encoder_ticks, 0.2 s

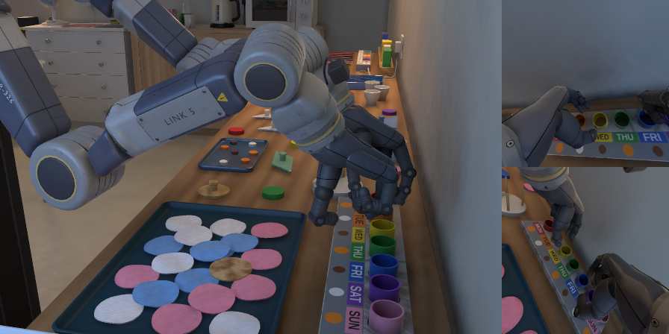R joints 8 43 1 72 21 -85 -35, 623 -215 91, 0 0 -100, 87 49 0, 23, tips 17 19 107, 17 72 108, 6 44 74, -10 40 66, -21 39 59. L joints -13 58 -42 51 9 -68 74, 658 -85 77, 8 -32 -94, -94 -35 3, 42, tips 16 -18 124, 24 -75 126, 6 -75 125, -10 -43 58, -22 -41 52. Torso joints 547. Base. Camera 621 -814 384, -19 92 -35, 98 21 -1
2142,2535,2064,2873,2289,1083,1650,23,17,19,107,17,72,108,6,44,74,-10,40,66,-21,39,59,1906,2705,1567,2623,2151,1272,2895,42,16,-18,124,24,-75,126,6,-75,125,-10,-43,58,-22,-41,52,547,0,0,2048

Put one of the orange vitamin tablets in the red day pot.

2098,2493,2047,2945,2293,1057,1681,18,17,22,106,16,68,108,6,44,74,-10,40,66,-21,39,59,1986,2654,1562,2764,2143,1192,2849,45,16,-17,124,24,-77,126,6,-77,125,-10,-40,63,-21,-40,55,547,0,0,2048
